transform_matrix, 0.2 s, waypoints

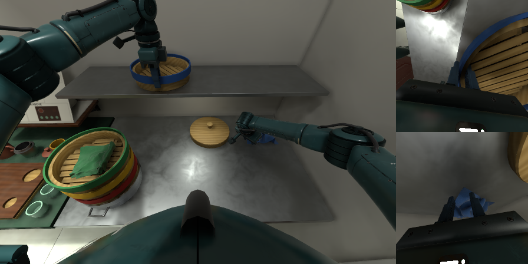R 602 -264 44, 30 -37 -88, 76 65 -1, 35. L 600 143 357, 0 -1 -100, 100 2 0, 15. Base. Head 0 46. Camera 110 0 609, 70 0 -72, 0 -100 0
right matrix: -0.577 0.758 0.304 0.602 0.662 0.652 -0.369 -0.264 -0.478 -0.012 -0.878 0.044; gripper: 0.035
left matrix: -0.015 1.000 0.004 0.600 1.000 0.015 -0.008 0.143 -0.008 0.003 -1.000 0.357; gripper: 0.015
base: 0.000 0.000 0.000
head: -0.001 0.800

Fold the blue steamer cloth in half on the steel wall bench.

right matrix: -0.577 0.758 0.305 0.612 0.663 0.652 -0.368 -0.274 -0.478 -0.011 -0.878 0.039
left matrix: -0.020 1.000 0.002 0.600 1.000 0.020 0.001 0.143 0.001 0.002 -1.000 0.357; gripper: 0.001
head: 0.002 0.798
